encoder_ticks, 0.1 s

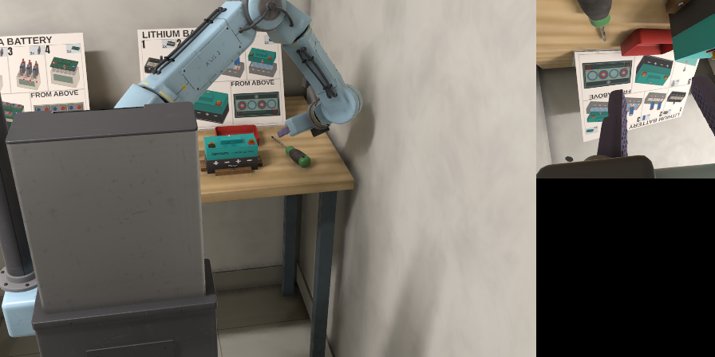R joints 55 54 -16 95 51 82 9, 426 -434 117, 71 35 -61, -47 88 -4, 52. Torso joints 558. Camera -1031 -73 835, 85 -16 -50, -18 -98 1
2677,2657,1871,3129,2634,2981,2147,52,558

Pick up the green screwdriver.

2686,2714,1889,3115,2788,2959,2157,52,558
